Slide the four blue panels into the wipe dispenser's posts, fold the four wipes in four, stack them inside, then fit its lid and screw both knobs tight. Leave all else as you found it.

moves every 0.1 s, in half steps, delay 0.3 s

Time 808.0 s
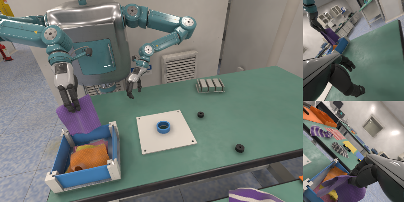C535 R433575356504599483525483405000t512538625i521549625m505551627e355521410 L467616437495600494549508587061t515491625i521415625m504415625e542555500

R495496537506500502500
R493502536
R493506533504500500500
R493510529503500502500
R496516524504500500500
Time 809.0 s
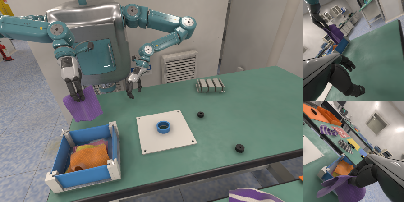C535 R430577372503599490526490404000t512538625i521549625m505551627e350518410 L467616437495600494549508587061t515491625i521415625m504415625e542555500

R500532496e507514497
R502530489504500500500
R504524483
R504520479504500500500
R505518477506500502500
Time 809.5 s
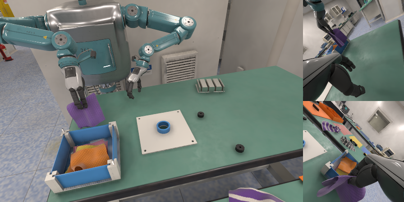C535 R430586372502600493526493404000t512538625i521549625m505551627e351522409 L467616437495600494549508587061t515491625i521415625m504415625e542555500

R505516474506500502500
R505516474504500500500
R505516474503500502500
R505512474
R506510473503500499500
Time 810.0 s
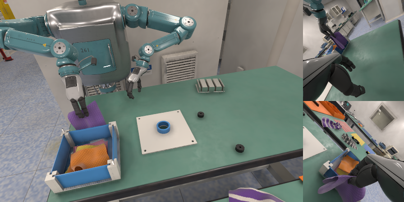C535 R431591366501600498526498403000t512538625i521549625m505551627e354526409 L467616437495600494549508587061t515491625i521415625m504415625e542555500

R505510474503500499500
R505508474
R505506474502500501500
R506506476
R506508476
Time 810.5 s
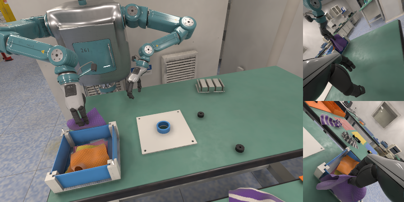C535 R432594360500600501526501403000t512538625i521549625m505551627e358530409 L467616437495600494549508587061t515491625i521415625m504415625e542555500

R505506474
R504504476
R502504478498500499500e518502502
R504504479497500498500
R505500482496500500500
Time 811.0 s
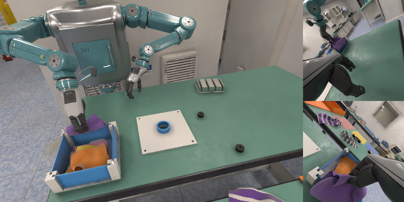C535 R434596353499600502526502403000t512538625i521549625m505551627e363533409 L467616437495600494549508587061t515491625i521415625m504415625e542555500

R503502485
R503502488498500499500
R503502492498500499500
hold
hold
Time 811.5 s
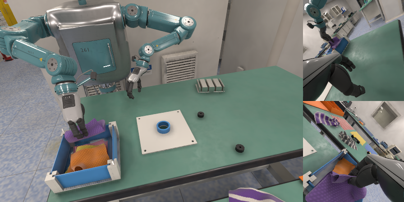C535 R435597348500600500526500403000t512538625i521549625m505551627e367534410 L467616437495600494549508587061t515491625i521415625m504415625e542555500

hold
hold
hold
hold
hold
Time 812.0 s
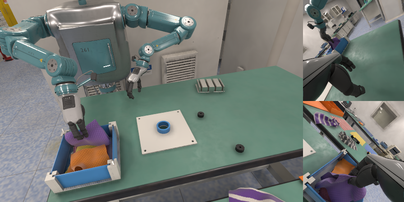C535 R435597348500600500526500403000t512538625i521549625m505551627e368535410 L467616437495600494549508587061t515491625i521415625m504415625e542555500

hold
hold
R499500497
R502500494
R502500489498500499500
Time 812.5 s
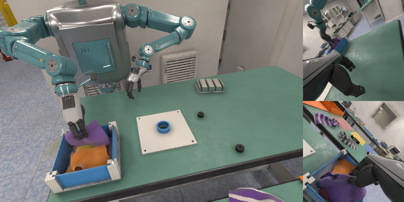C535 R435597348500600500526500403000t512538625i521549625m505551627e368535410 L467616437495600494549508587061t515491625i521415625m504415625e542555500

R501500487496500500500
R504502483
R505502482496500500500
R503502481
R501502479494500498500
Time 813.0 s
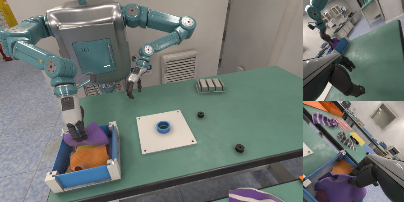C535 R435597345500600498526498403000t512538625i521549625m505551627e369535410 L467616437495600494549508587061t515491625i521415625m504415625e542555500

R505502482
R504504483494500498500
R504504483494502498500
R504506483494502498500
R503506485e513520506
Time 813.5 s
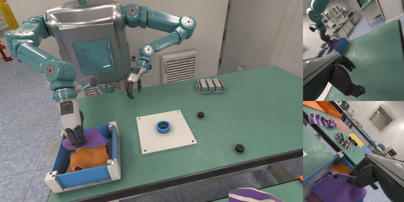C535 R436598340501600495526494403000t512538625i521549625m505551627e373538412 L467616437495600494549508587061t515491625i521415625m504415625e542555500

R503506485496500500500e513522506
R504506486494500498500e513518506
R503504488e513512506
R501504491497502498500e509510504
R500504496e506508502
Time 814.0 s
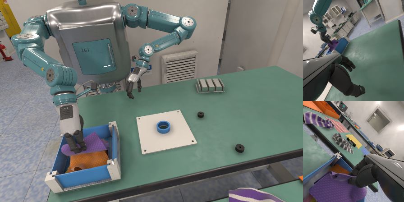C535 R437599336502599490525490404000t512538625i521549625m505551627e376542413 L467616437495600494549508587061t515491625i521415625m504415625e542555500

R501502498e503504502
Re502502501
hold
hold
R501500498
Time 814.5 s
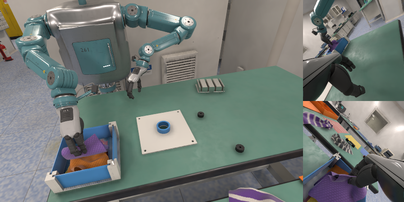C535 R437600334503599488524487404000t512538625i521549625m505551627e378544414 L467616437495600494549508587061t515491625i521415625m504415625e542555500

R502498497t504510496i500498498m499500497
R502498497t503489500i501518502m499515500
R500498496497500501500t503473500i500530500m500527499
R502500494496500500500t502469500i500529500m500530500
R502498494494500498500t501480500i500520499m500519499
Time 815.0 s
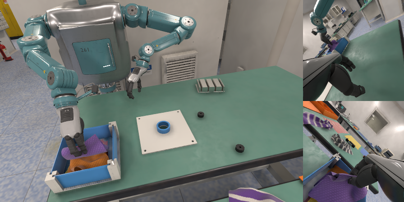C535 R438600333503599488524488404000t512539624i521551626m504552627e379544415 L467616437495600494549508587061t515491625i521415625m504415625e542555500

R502498494494500498500m500509498
R503498492491500499500t500499500m500503499
R503500492491500499500
R503500492492500497500
R501500491491500496500
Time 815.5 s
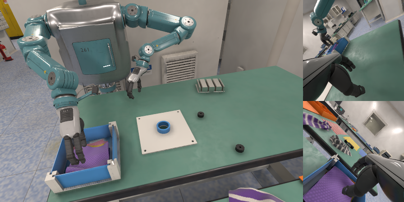C535 R438599332504599483524483404058t515510625i521583626m504583625e379545415 L467616437495600494549508587061t515491625i521415625m504415625e542555500

R500500488489500498500
R503500488489500498500
R503500488492500497500
R503502488492500497500
R501502487489500498500
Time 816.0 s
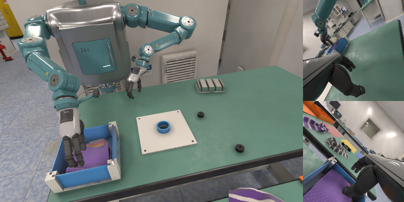C535 R438599329506597475523474406058t515510624i521583626m504584625e379546414 L467616437495600494549508587061t515491625i521415625m504415625e542555500

R503502488489500498500
R504500486492500497500
R504502486494500498500
R504502486494500498500
R502504489494500498500
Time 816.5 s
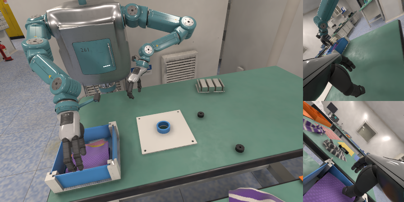C535 R439599325508594467522466409058t515510624i521583626m504584625e381548416 L467616437495600494549508587061t515491625i521415625m504415625e542555500

R500504493494500498500e535510523
R499502494
R499498497
R499490497e485494490
R500486500e474490481
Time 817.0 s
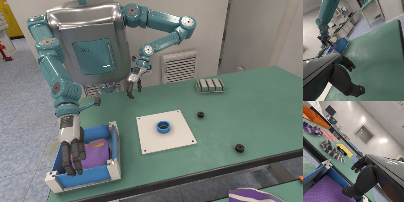C535 R440600322509592463522461410058t515510624i521583626m504584625e390550421 L467616437495600494549508587061t515491625i521415625m504415625e542555500

R500482504e453486470
R499476509e444484469
R499466513e443484470
R497458519
R495456526
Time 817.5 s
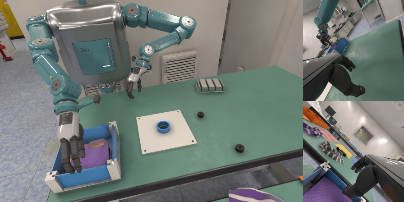C535 R440597323509592462522461411058t515510624i521583626m504584625e385549418 L468616437495600493549508587061t515491625i521415625m504415625e542555500

R494458527
R493466529
R494474527
R496488517
hold
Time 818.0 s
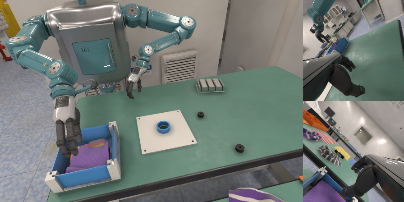C535 R439586328509592462522461411058t515510624i521584626m504584625e371543411 L467616437495600493549508587061t515491625i521415625m504415625e542555500

hold
hold
L502496497500498500500
L507490490497496501500
L515482481494494501500
L519476474492490502500
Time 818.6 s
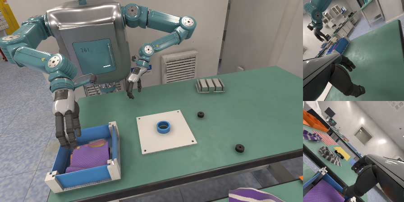C535 R438584331509592462522461411058t515510624i521584626m504584625e366542410 L467616437495600494549508587061t515491625i521415625m504415625e542555500

L525470469491488503500
L527466465489486502500
L529464462488484504500
L528464461488484504500
L528464461488486504500
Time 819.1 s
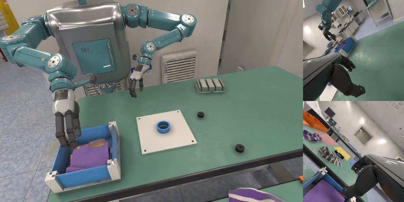C535 R438584331509592462522461411058t515510624i521584626m504584625e366542410 L472610430494599487541514590061t515491625i521415625m504415625e543552501

L529464462489486502500
L529464462489484502500
L529464462488484504500
L526468464488486504500
L521474471491490503500
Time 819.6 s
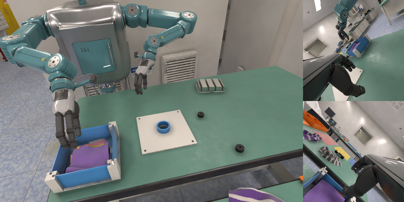C535 R438584331509592462522461411058t515510624i521584626m504584625e366542410 L480601420494597476528525593061t515491625i521415625m504415625e544549502

L514482478494492501500
L509488487496494500500
L504494493
hold
hold
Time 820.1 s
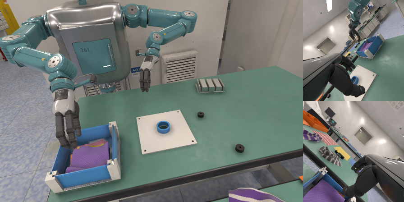C535 R438584331509592462522461411058t515510624i521584626m504584625e366542410 L485594412494594468517533593061t515491625i521415625m504415625e544548502

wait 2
R496500500 B500502500
R489500498 B500505500
R485500497 B500508500
R482500495 B500510500
R479500496 B500511500
R474500495 B500512500
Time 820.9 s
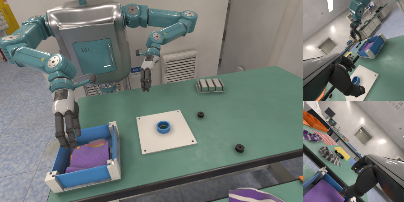C535 R438584331509592462522461411058t515510624i521584626m504584625e366542410 L487593411495594467517534593061t515491625i521415625m504415625e545548502

R470500495 B500514500
R468500494 B500515500
R470500495 B500515500
R470500495e473492497 B500515500
R470500495 B500515500
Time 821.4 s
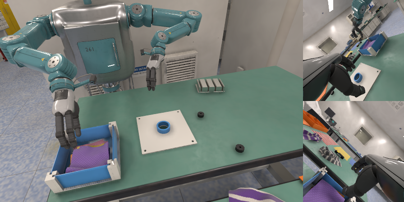C535 R438584331509592462522461411058t515510624i521584626m504584625e366542410 L493593412494594467517534593061t515491625i521415625m504415625e551548503

R473498494 B500514500
R474500495 B500512500
R477502495 B500511500
R481502497 B500509500
R488500500 B500507500
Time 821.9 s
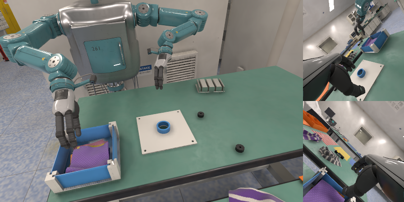C535 R438583331509592462522461411058t515510624i521584626m504584625e367541411 L501593414494594467517534593061t515491625i521415625m504415625e559548505

R491500499 B500504500
R494500498
R496500500
R493500500 B501501502
R487500501500502500500 B501502504
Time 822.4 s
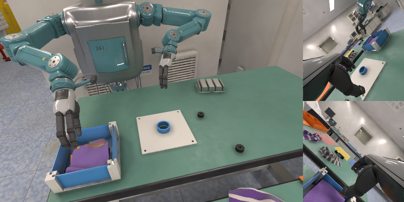C535 R438583331509592462522461411058t515510624i521584626m504584625e367541412 L505593415494594467517534593061t515491625i521415625m504415625e563548505

R482500502 B502503506
R473500501500504500500 B502504507
R467500503500504500500 B502505508
R463502502500504500500 B503505509
R459500504500504500500e465492503 B504506511
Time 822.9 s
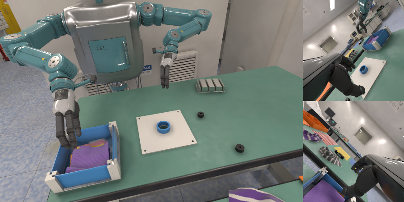C535 R438583331509592462522461411058t515510624i521584626m504584625e367541411 L507593415495594467516534593061t515491625i521415625m504415625e564548506

R453500503502506501500 B504506512
R447500504502506501500 B504507514
R442500505500506500500 B505508515
R437500505500506500500 B505509516
R435500505500508500500 B505509517
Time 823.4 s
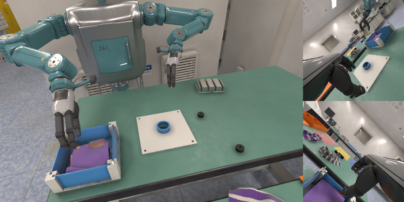C535 R438584331509592462522461410058t515510624i521584626m504584625e365540409 L514593417496594467512534593061t515491625i521415625m504415625e568548511

R429500507500508500500 B506509519
R426500507500508500500e444492516 B506510520
R423502505502508501500 B506511520
R419500507502508501500 B506511521
R415500509500510500500 B507512522
